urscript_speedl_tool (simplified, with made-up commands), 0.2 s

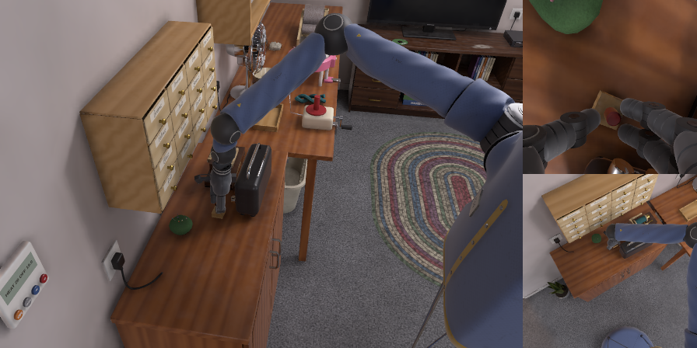R -148 1015 1075, -13 98 16, -15 -18 97, 20, tips 0 -22 176, 15 21 178, -15 20 178. Camera 1074, 0 63 77, 100 0 0

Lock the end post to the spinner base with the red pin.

speedl(in_tool([0.001, -0.001, 0.030, 0.00, 0.00, 0.00]), a=5)
rq_move(222)
set_thumb([0.000, 0.000, 0.000])
set_index([0.000, 0.000, 0.000])
set_middle([0.000, 0.000, 0.000])
